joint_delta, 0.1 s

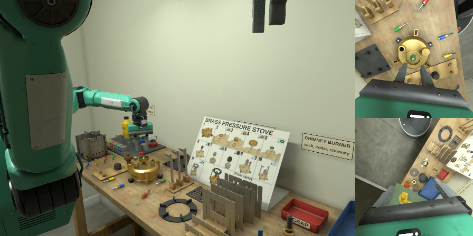R joints 2 147 6 66 -37 115 -149, 402 -533 602, 0 0 -100, 65 76 0, 110. L joints 105 49 -101 115 -81 86 -50, 518 212 141, 0 0 -100, -91 42 0, 36. Torso joints 601. Base. Camera 36 -802 548, 55 80 -23, 82 -57 -4

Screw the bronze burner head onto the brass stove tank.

L516546487503506504646506 B500500500
